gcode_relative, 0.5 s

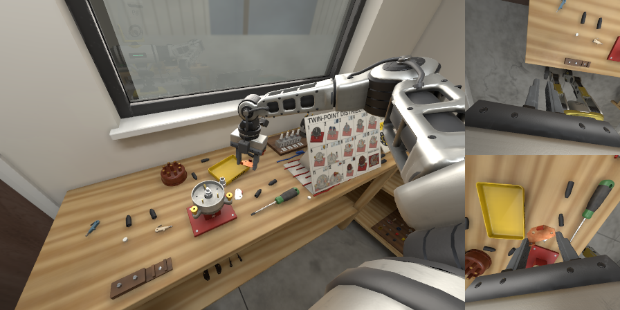R 475 -277 132, 0 0 -100, -83 -56 0, 52. L 329 300 290, 0 -1 -100, -9 -100 1, 14. Base. Head -27 38. Camera 117 -39 505, 71 -35 -61, -45 -89 0

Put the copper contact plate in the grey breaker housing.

T1 G91 G1 X-26.6 Y78.4 Z31.6 A0.4 B-0.1 C-19.9 S41.9
